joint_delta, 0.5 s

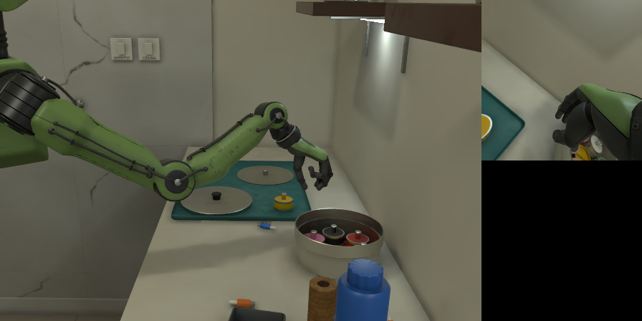R joints 50 20 71 -84 20, 694 -369 132, 5 -3 -100, 86 -50 6, 20, tips 15 29 124, 24 64 125, 6 65 125, -10 40 66. Torso joints 690. Base. Camera -165 -1216 585, 57 76 -31, 80 -59 1

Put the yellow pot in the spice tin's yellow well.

R490399502534399501t500500500i500500500r500500500 B500500500
